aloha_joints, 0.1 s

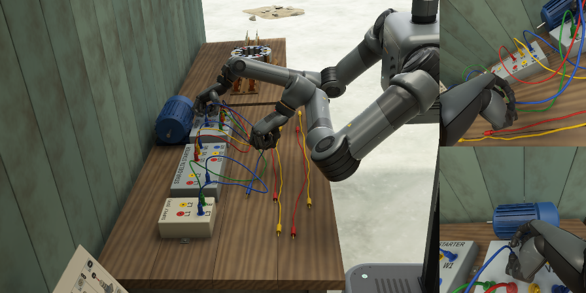R joints 32 23 -2 79 44 -68 36, 715 -227 87, 4 65 -76, 97 -22 -14, 4, tips 17 32 107, 25 61 109, 6 44 75, -13 40 67. L joints 50 36 -71 121 21 -105 103, 491 20 81, 2 1 -100, -94 -34 -2, 0, tips 18 -43 107, 25 -56 108, 6 -45 63, -14 -42 57. Torso joints 648. Base. Camera 405 1353 814, 15 -87 -47, -99 -12 -10
[0.870, 0.633, -1.247, 2.117, 0.362, -1.828, 1.803, 0.00, 0.018, -0.043, 0.107, 0.025, -0.056, 0.108, 0.006, -0.045, 0.063, -0.014, -0.042, 0.057, 0.564, 0.403, -0.039, 1.387, 0.762, -1.182, 0.635, 0.04, 0.017, 0.032, 0.107, 0.025, 0.061, 0.109, 0.006, 0.044, 0.075, -0.013, 0.040, 0.067, 0.648, 0.000, 0.000, 0.000]

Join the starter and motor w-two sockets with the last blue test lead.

[0.865, 0.556, -1.300, 2.028, 0.317, -1.797, 1.833, 0.00, 0.019, -0.050, 0.104, 0.024, -0.050, 0.105, 0.006, -0.044, 0.064, -0.013, -0.042, 0.057, 0.564, 0.403, -0.039, 1.387, 0.763, -1.182, 0.635, 0.04, 0.017, 0.031, 0.108, 0.026, 0.061, 0.109, 0.006, 0.044, 0.074, -0.013, 0.040, 0.066, 0.648, 0.000, 0.000, 0.000]
